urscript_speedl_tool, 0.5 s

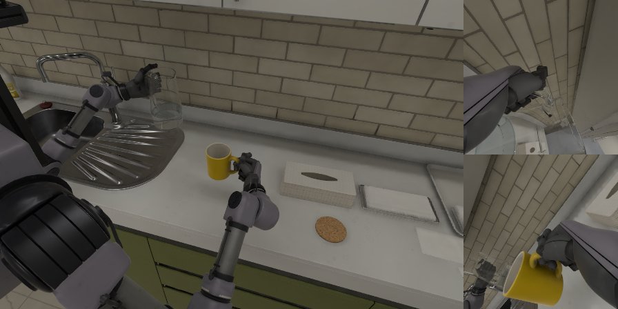R 17 547 634, -74 -1 67, 66 12 74, 0, tips 33 82 80, 20 28 89, 5 26 82, -12 41 58, -27 36 55. L -253 423 939, 90 -31 -31, -35 -8 -93, 0, tips 54 -91 80, 22 -44 71, 5 -46 61, -12 -44 56, -28 -42 55. Base. Camera 749, 2 64 77, 100 -3 0

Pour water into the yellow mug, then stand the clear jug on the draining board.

speedl(in_tool([0.000, 0.000, 0.000, 0.00, 0.00, 0.00]), a=5) # right
rq_move(255) # right
set_thumb([0.000, 0.000, 0.000]) # right
set_index([0.000, 0.000, 0.000]) # right
set_middle([0.000, 0.000, 0.000]) # right
set_ring([0.000, 0.000, 0.000]) # right
set_little([0.000, 0.000, 0.000]) # right
speedl(in_tool([0.000, 0.000, 0.000, 0.00, 0.00, 0.00]), a=5) # left
rq_move(255) # left
set_thumb([-0.019, 0.004, -0.001]) # left
set_index([0.000, 0.000, 0.000]) # left
set_middle([0.000, 0.000, 0.000]) # left
set_ring([0.000, 0.000, 0.000]) # left
set_little([0.000, 0.000, 0.000]) # left
set_base([0.000, 0.000, 0.000])
